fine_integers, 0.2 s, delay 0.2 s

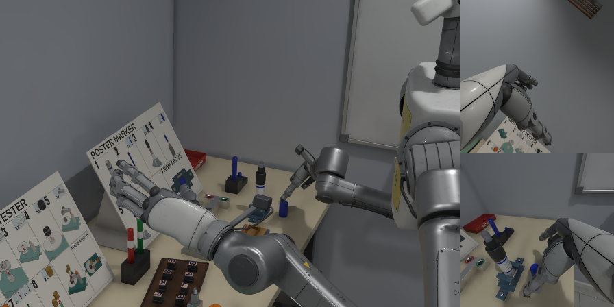R 406 -462 94, 62 -8 -78, -13 -99 0, 72, tips 9 -9 133, 17 112 134, 6 47 85, -11 43 71. L 530 416 512, 56 -83 3, -76 -53 -38, 104, tips 9 10 133, 25 -112 135, 7 -113 135, -11 -113 131. Base. Camera 189 1508 1069, 18 -90 -41, -98 -21 4
40629,-46238,9419,29134,-1852,10323,7185,897,-851,13342,1735,11188,13450,631,4719,8473,-1056,4346,7100,52973,41583,51205,14992,-12202,19159,10370,877,987,13310,2492,-11248,13484,651,-11252,13532,-1136,-11317,13131,0,0,0

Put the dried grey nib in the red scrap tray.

40736,-46185,10686,29211,-1745,10315,6718,977,-402,13391,1644,10763,13563,678,4665,8081,-1056,4345,7111,52999,41599,51190,14988,-12216,19165,10370,878,986,13311,2493,-11249,13484,651,-11251,13532,-1136,-11316,13131,-1,-5,-2
